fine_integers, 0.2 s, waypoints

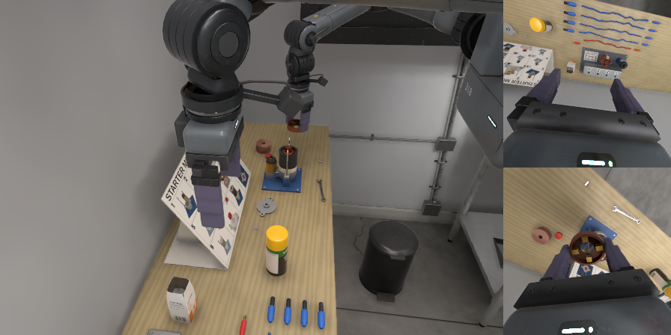R 451 -362 196, 0 0 -100, -69 72 0, 62. L 518 322 479, 0 0 -100, 0 100 0, 94. Base. Camera 407 676 797, 15 -78 -60, -99 -17 -3
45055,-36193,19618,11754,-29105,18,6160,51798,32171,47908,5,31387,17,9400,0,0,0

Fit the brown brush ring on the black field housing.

46346,-32425,20400,12059,-28973,19,5161,51806,32153,47907,7,31384,6,9400,14,2,0
